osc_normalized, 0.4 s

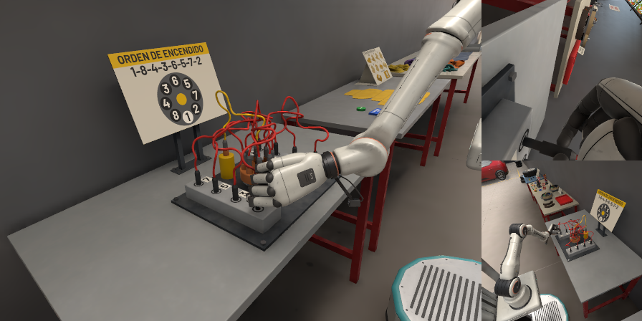R 592 635 934, 93 0 -38, 2 100 5, 2, tips 22 47 155, 26 76 157, 9 64 89, -15 62 79, -32 60 72. Base. Camera 178 1125 1328, 61 -67 -43, -76 -65 -7

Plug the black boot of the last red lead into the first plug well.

[-0.002, -0.006, 0.042, 0.000, 0.000, 0.000, 1.00, -0.013, -0.087, 0.064, -0.022, 0.075, 0.071, 0.000, 0.006, -0.019, 0.001, 0.004, -0.016, -0.005, 0.007, -0.014, 0.000, 0.000, 0.000]
